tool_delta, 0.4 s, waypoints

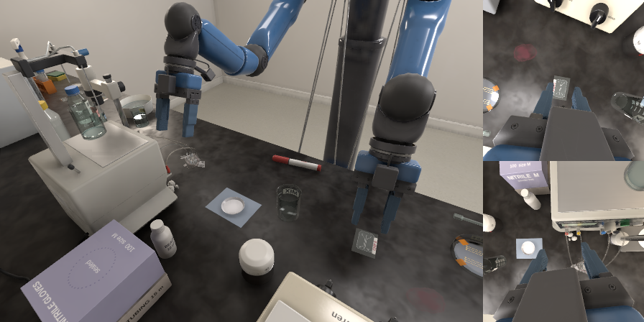R -176 291 522, -21 90 -38, -87 0 49, 68. L 211 395 316, -18 92 -35, -89 0 46, 38. Camera 461, -4 60 80, 100 7 0

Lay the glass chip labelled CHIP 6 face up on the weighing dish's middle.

R500505500500500500500 L500500500
